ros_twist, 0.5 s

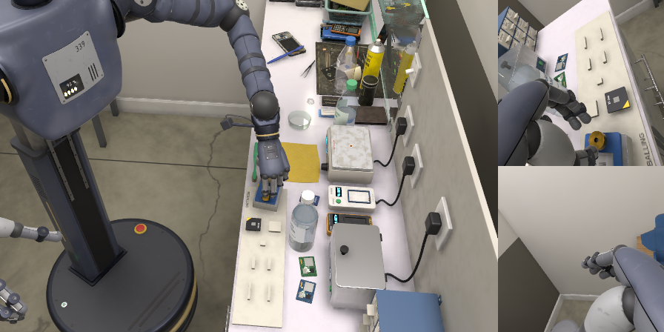R 460 -372 500, 76 36 -54, 45 -89 3, 96, tips 15 -12 123, 21 106 124, 4 106 125, -13 107 122, -28 104 102. L 463 229 90, 0 0 -100, -72 69 0, 27, tips 15 -26 124, 24 -67 125, 7 -68 125, -10 -40 66, -21 -39 59. Base. Camera 896 -499 1097, -38 56 -74, 83 56 1

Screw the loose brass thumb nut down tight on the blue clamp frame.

right_twist: {linear: {x: 0.000, y: 0.000, z: 0.000}, angular: {x: 0.00, y: 0.00, z: 0.00}}
right_gripper: {position: 0.096}
right_thumb: {thumb_x: 0.000, thumb_y: 0.000, thumb_z: 0.000}
right_index: {index_x: 0.000, index_y: 0.000, index_z: 0.000}
right_middle: {middle_x: 0.000, middle_y: 0.000, middle_z: 0.000}
right_ring: {ring_x: 0.000, ring_y: 0.000, ring_z: 0.000}
right_little: {little_x: 0.000, little_y: 0.000, little_z: 0.000}
left_twist: {linear: {x: -0.076, y: -0.019, z: 0.103}, angular: {x: -0.07, y: -0.68, z: 0.06}}
left_gripper: {position: 0.070}
left_thumb: {thumb_x: 0.000, thumb_y: 0.042, thumb_z: 0.000}
left_index: {index_x: 0.000, index_y: -0.045, index_z: 0.000}
left_middle: {middle_x: 0.000, middle_y: -0.042, middle_z: 0.000}
left_ring: {ring_x: 0.000, ring_y: 0.000, ring_z: 0.000}
left_little: {little_x: 0.000, little_y: 0.000, little_z: 0.000}
cmd_vel: {linear: {x: 0.000, y: 0.000}, angular: {z: 0.000}}
